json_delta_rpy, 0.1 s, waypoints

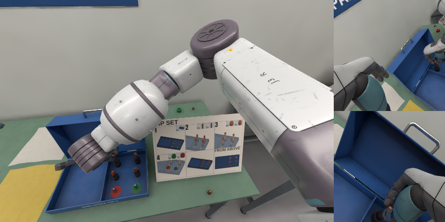R 537 185 106, 2 -3 -100, 100 7 2, 7, tips 22 42 153, 30 69 154, 5 70 155. L 487 496 357, 1 1 -100, -90 44 -1, 119, tips 22 14 152, 30 -130 154, 6 -130 154. Base. Head -10 42. Camera 199 -14 648, 73 -13 -67, -17 -98 0

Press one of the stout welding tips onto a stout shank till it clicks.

{"right": {"position": {"x": -0.1, "y": 0.0, "z": -1.8}, "grip": 0.00, "thumb": {"thumb_x": -0.9, "thumb_y": 24.0, "thumb_z": -9.0}, "index": {"index_x": -1.0, "index_y": -12.6, "index_z": -4.9}, "middle": {"middle_x": 1.4, "middle_y": -13.4, "middle_z": -6.3}}, "left": {"position": {"x": -0.2, "y": -0.3, "z": 0.1}, "rotation": {"roll": 0.2, "pitch": 0.0, "yaw": 0.8}}, "base": {"forward": -0.1, "left": 0.0, "turn_left": 0.0}, "head": {"pan": 0.7, "tilt": -0.1}}
